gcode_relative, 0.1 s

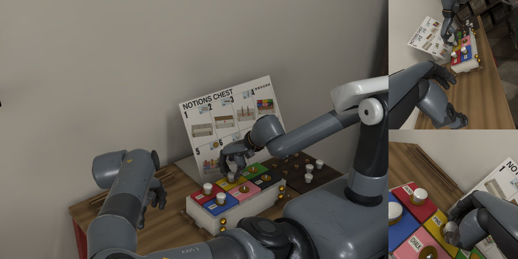R 560 -90 119, 1 0 -100, 95 32 1, 19, tips 16 29 123, 25 64 124, 6 65 124, -13 41 64. L 438 260 209, 1 0 -100, -52 85 0, 66, tips 17 -6 124, 27 -88 125, 6 -88 125, -13 -40 67. Base. Camera -333 623 936, 73 -47 -50, -54 -84 0

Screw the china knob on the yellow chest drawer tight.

T1 G91 G1 X-0.5 Y0.0 Z0.0 A0.1 B0.2 C-1.6 S4.2
T1 M100 (index) 0.0 -1.3 -0.1
T2 G91 G1 X0.0 Y0.0 Z0.0 A0.0 B0.0 C0.0 S65.8
